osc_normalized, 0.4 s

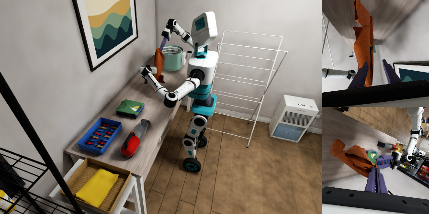R 420 -6 463, 15 71 -69, -15 70 69, 3. L 462 139 349, 27 -91 -31, 96 29 0, 50. Base. Camera -153 1513 1111, 28 -73 -62, -94 -35 0

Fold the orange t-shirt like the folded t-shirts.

[-0.008, 0.001, -0.003, -0.015, -0.130, 0.107, 0.98, 0.016, -0.046, 0.053, 0.000, 0.000, 0.000, 0.22, 0.000, 0.000, 0.000]
